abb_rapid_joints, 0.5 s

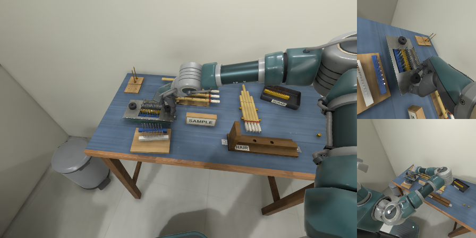R joints 104 38 -116 105 -113 42 -129, 570 -32 56, 0 0 -100, 86 51 0, 25, tips 15 19 124, 15 75 126, 7 44 74, -10 41 66, -22 40 59. Torso joints 580. Base. Head -8 50. Camera 129 -15 516, 63 -9 -77, -14 -99 0
MoveAbsJ [104.0,37.6,-116.5,105.2,-113.4,41.8,-129.4], vmax, fine, tool0;
g_MoveTo 25.4;
Set_thumb [14.7,18.9,124.5];
Set_index [14.9,74.5,125.5];
Set_middle [6.5,43.9,73.9];
Set_ring [-9.8,40.7,65.8];
Set_little [-21.8,39.6,59.2];
Set_torso [579.6];
Set_base [0.0,0.0,0.0];
Set_head [-8.1,50.1];

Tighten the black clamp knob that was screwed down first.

MoveAbsJ [103.9,38.8,-117.0,101.6,-97.8,34.5,-156.2], vmax, fine, tool0;
g_MoveTo 14.1;
Set_thumb [14.8,26.8,124.5];
Set_index [15.0,65.1,125.6];
Set_middle [6.5,43.9,74.0];
Set_ring [-9.8,40.6,65.4];
Set_little [-21.7,39.6,59.3];
